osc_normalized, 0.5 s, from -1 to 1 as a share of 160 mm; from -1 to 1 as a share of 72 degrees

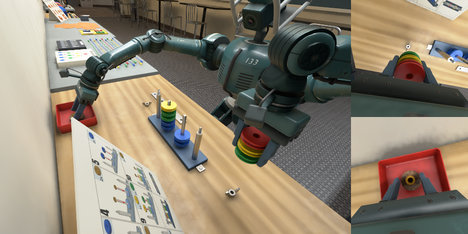R 744 -229 35, 56 0 -83, 1 -100 0, 52. L 436 320 185, -1 1 -100, 0 -100 -1, 56. Base. Camera 717 428 445, -46 -65 -60, -84 54 7

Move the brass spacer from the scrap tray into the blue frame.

[0.000, 0.000, 0.000, 0.000, 0.000, 0.000, 0.88, 0.000, 0.000, 0.000, 0.000, 0.000, 0.000, 0.17, 0.000, 0.000, 0.000]
